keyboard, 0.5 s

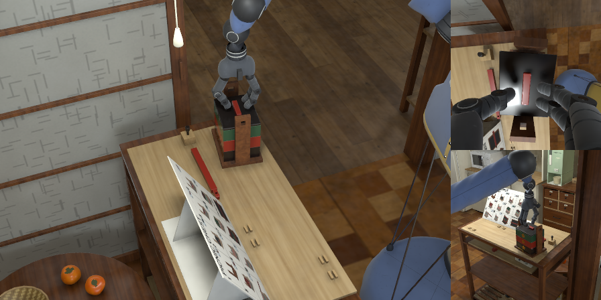R 22 1266 1507, 1 100 0, 98 -1 22, 38, tips 0 -31 176, 15 30 177, -15 30 178. Base. Camera 1478, -1 70 71, 100 1 0

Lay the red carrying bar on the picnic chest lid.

> a49 r29 s14 q3 z6 thumb 0 -1 1 index 0 1 1 middle 0 1 0
